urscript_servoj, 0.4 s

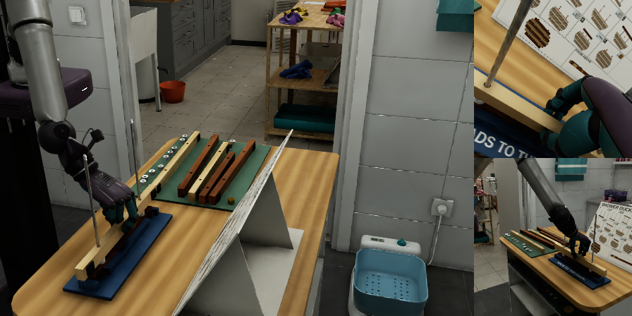R joints 49 55 1 90 75 27 -114, 499 -351 77, 1 1 -100, 100 -2 1, 14, tips 15 32 124, 24 60 125, 6 61 125, -10 43 56, -22 42 51. Torso joints 752. Base. Camera 1011 -1160 689, -26 86 -44, 96 28 0
servoj([0.8557, 0.9535, 0.0139, 1.5779, 1.3039, 0.4772, -1.9857])
rq_move(218)
set_thumb([0.015, 0.032, 0.124])
set_index([0.024, 0.060, 0.125])
set_middle([0.006, 0.061, 0.125])
set_ring([-0.010, 0.043, 0.056])
set_little([-0.022, 0.042, 0.051])
set_torso([0.752])
set_base([0.000, 0.000, 0.0000])

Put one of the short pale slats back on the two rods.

servoj([0.8552, 0.9527, 0.0135, 1.5785, 1.3035, 0.4774, -1.9844])
rq_move(184)
set_thumb([0.015, 0.025, 0.124])
set_index([0.023, 0.068, 0.125])
set_middle([0.007, 0.068, 0.125])
set_ring([-0.010, 0.043, 0.059])
set_little([-0.022, 0.042, 0.054])
